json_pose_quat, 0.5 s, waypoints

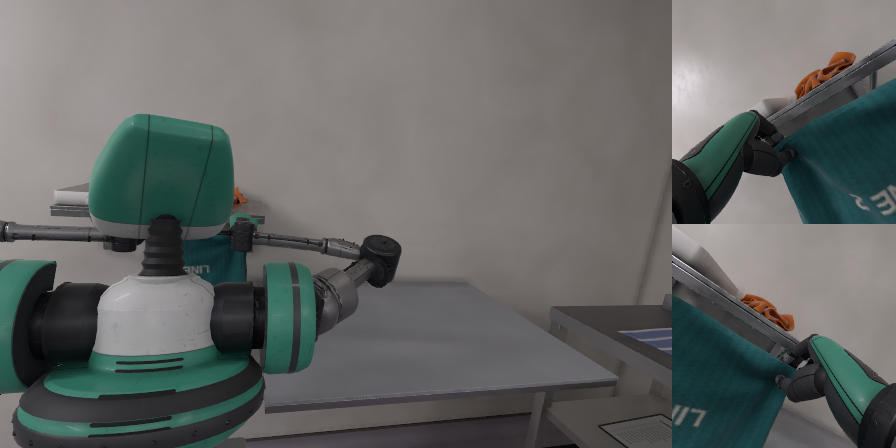R 553 -112 1084, 72 4 -69, 69 -4 72, 3, tips 15 42 122, 22 60 126, 5 61 126, -13 55 122, -28 56 109. L 552 102 1085, 73 -7 -68, -68 -6 -73, 0, tips 19 -44 123, 16 -60 126, 4 -56 125, -13 -50 122, -27 -53 109. Base. Camera -535 -112 1354, 95 -26 -19, -25 -96 9
{"right": {"position": [0.553, -0.112, 1.084], "rotation": [0.258, 0.659, 0.642, 0.296], "gripper": 0.003, "thumb": [0.015, 0.042, 0.122], "index": [0.022, 0.060, 0.126], "middle": [0.005, 0.061, 0.126], "ring": [-0.013, 0.055, 0.122], "little": [-0.028, 0.056, 0.109]}, "left": {"position": [0.552, 0.102, 1.085], "rotation": [0.252, -0.656, 0.639, -0.313], "gripper": 0.000, "thumb": [0.019, -0.044, 0.123], "index": [0.016, -0.060, 0.126], "middle": [0.004, -0.056, 0.125], "ring": [-0.013, -0.050, 0.122], "little": [-0.027, -0.053, 0.109]}, "base": [0.000, 0.000, 0.000]}

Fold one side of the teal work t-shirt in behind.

{"right": {"position": [0.554, -0.111, 1.084], "gripper": 0.000, "thumb": [0.019, 0.069, 0.109], "index": [0.020, 0.041, 0.118], "middle": [0.005, 0.050, 0.121], "ring": [-0.013, 0.053, 0.121]}, "left": {"position": [0.553, 0.102, 1.085], "rotation": [0.252, -0.656, 0.638, -0.314], "thumb": [0.020, -0.070, 0.109], "index": [0.019, -0.038, 0.117], "middle": [0.004, -0.048, 0.121]}, "base": [0.003, -0.001, -0.001]}
